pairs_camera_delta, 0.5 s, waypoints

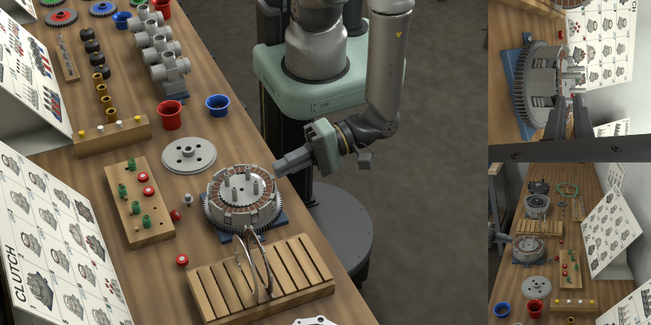R 70 12 1357, -90 43 -8, -25 -65 -72, 8. Base. Camera 1024, -5 -73 -68

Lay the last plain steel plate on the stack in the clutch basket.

position x=+1 y=-37 z=-56 rotation rx=+3.6 ry=+15.6 rz=-24.7 grip=+6 | base forward=+0 left=+0 turn_left=+0.0
